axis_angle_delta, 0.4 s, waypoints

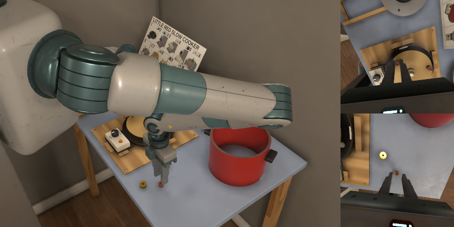R 329 -185 51, 0 0 -100, -33 -94 0, 33. L 513 102 87, -1 1 -100, 88 -47 -1, 17. Base. Camera -251 -665 961, 62 46 -64, 58 -81 -2

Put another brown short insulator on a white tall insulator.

right position: 0.0 0.0 0.0; rotation: -0.98 -0.21 0.01 0.1
left position: 0.0 0.0 -1.1; gripper: 0.0
base: 0.0 0.0 0.0
